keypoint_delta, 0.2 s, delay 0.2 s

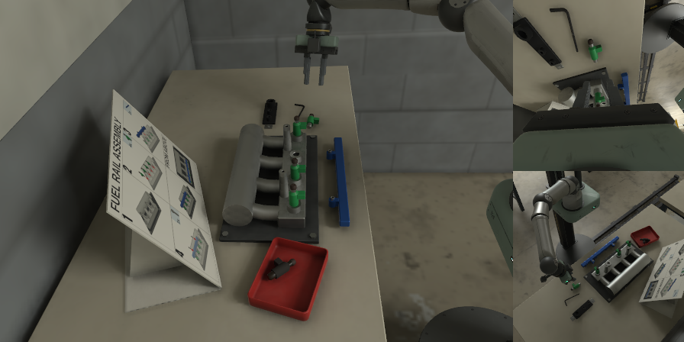R 116 588 1106, -11 91 -39, 95 -2 -33, 30. Camera 729, -5 63 77, 100 8 0

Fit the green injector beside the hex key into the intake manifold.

R501574548503495483506497495
